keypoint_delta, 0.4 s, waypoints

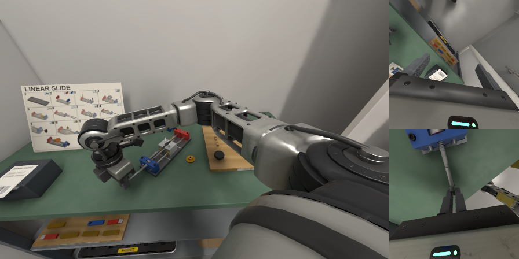R -232 398 242, -1 100 0, 86 0 -50, 8. L -451 143 13, 0 100 0, -73 0 -68, 110. Base. Head -43 36. Camera 444, 0 59 81, 100 0 0

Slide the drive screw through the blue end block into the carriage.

R527500547497500503505500499 L500500500 B500500500
